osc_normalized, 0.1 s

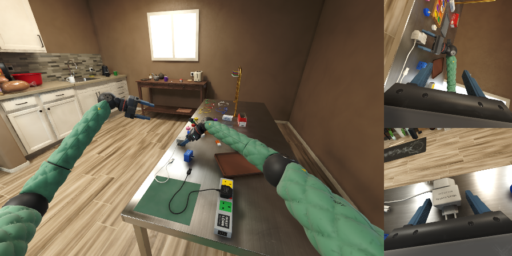R 1020 245 29, 1 74 -67, 100 -2 0, 82. L 888 400 271, 43 -83 -36, 3 -39 92, 72. Camera 156 23 549, 89 17 -43, 19 -98 0

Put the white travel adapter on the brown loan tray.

[0.000, -0.002, -0.002, 0.006, 0.003, 0.000, 0.24, 0.002, -0.003, 0.002, 0.000, 0.000, 0.000, -0.31]
